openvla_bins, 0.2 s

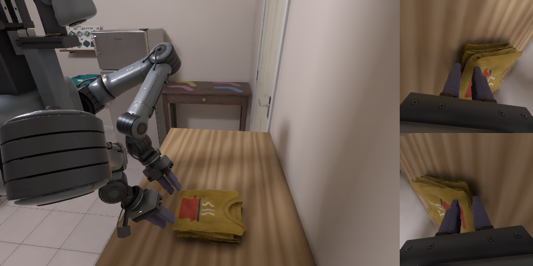R -103 271 646, 58 64 50, -81 49 31, 25. L -94 204 770, 57 80 21, 81 -49 -32, 24. Base. Camera 624, -2 -88 -47

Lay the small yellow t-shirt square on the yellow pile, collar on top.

124 118 120 128 119 144 78 124 116 124 131 119 145 84 128 128 128
